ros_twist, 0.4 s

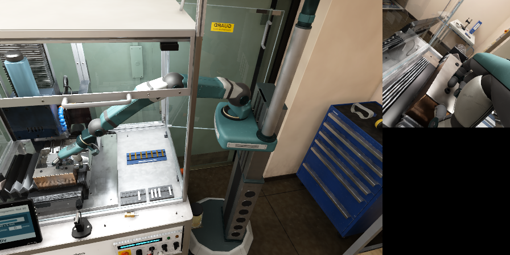R 796 303 1135, 14 12 -98, 95 27 17, 23, tips 17 21 107, 16 74 107, 6 44 74. Base. Camera 323 1013 1958, -4 -79 -62, -100 0 7

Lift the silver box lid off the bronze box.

twist: {linear: {x: 0.000, y: 0.000, z: 0.000}, angular: {x: 0.00, y: 0.00, z: 0.00}}
gripper: {position: 0.022}
thumb: {thumb_x: -0.001, thumb_y: -0.010, thumb_z: -0.002}
index: {index_x: 0.003, index_y: -0.009, index_z: -0.001}
middle: {middle_x: 0.000, middle_y: 0.000, middle_z: 0.000}
cmd_vel: {linear: {x: 0.000, y: 0.000}, angular: {z: 0.000}}
